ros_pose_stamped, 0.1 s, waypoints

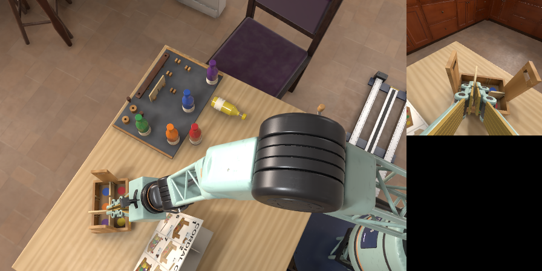R 914 388 137, 55 38 -75, 57 -82 0, 4. Base. Camera 585 357 1276, 17 -28 -94, -86 -51 0
pose: {position: {x: 0.9142, y: 0.3882, z: 0.1373}, orientation: {x: -0.891, y: -0.280, z: -0.340, w: 0.105}}
gripper: {position: 0.0035}
base: {forward: 0.0000, left: 0.0000, turn_left: 0.000}

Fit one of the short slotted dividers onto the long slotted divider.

pose: {position: {x: 0.9153, y: 0.3867, z: 0.1334}, orientation: {x: -0.890, y: -0.284, z: -0.340, w: 0.106}}
gripper: {position: 0.0000}
base: {forward: -0.0001, left: -0.0002, turn_left: 0.000}
